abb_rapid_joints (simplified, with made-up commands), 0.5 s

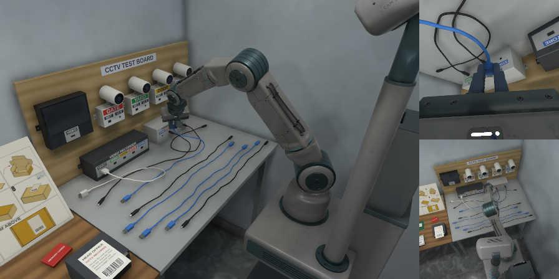R joints -27 34 -32 95 -1 30 38, 684 -26 134, 42 -28 -86, 56 83 0, 14. Torso joints 421. Base. Camera -84 785 717, 49 -71 -51, -81 -59 3
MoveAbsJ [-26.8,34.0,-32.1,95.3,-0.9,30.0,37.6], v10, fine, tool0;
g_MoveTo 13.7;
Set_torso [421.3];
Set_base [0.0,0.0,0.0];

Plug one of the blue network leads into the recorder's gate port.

MoveAbsJ [-24.2,36.2,-19.6,96.9,-1.3,20.5,25.0], v300, fine, tool0;
g_MoveTo 0.0;
